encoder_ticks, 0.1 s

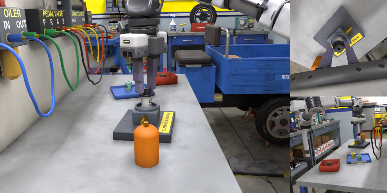R joints 50 110 -85 114 -69 86 102, 669 73 107, -1 1 -100, -62 -78 0, 32. Torso joints 498. Camera 643 676 266, 4 -96 -29, -100 -4 -2
2621,3303,1080,3344,1263,3026,3211,32,498

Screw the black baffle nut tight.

2620,3300,1082,3344,1261,3028,3189,32,498
